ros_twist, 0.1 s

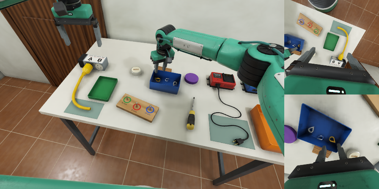R 757 -47 89, 7 3 -100, -40 92 0, 37. L 609 260 326, 0 0 -100, 0 100 0, 110. Camera 134 7 608, 64 5 -77, 7 -100 0

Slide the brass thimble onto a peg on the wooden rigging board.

right_twist: {linear: {x: -0.014, y: -0.001, z: -0.106}, angular: {x: 0.00, y: 0.00, z: 0.00}}
right_gripper: {position: 0.035}
left_twist: {linear: {x: 0.000, y: 0.000, z: 0.000}, angular: {x: 0.00, y: 0.00, z: 0.00}}
left_gripper: {position: 0.110}
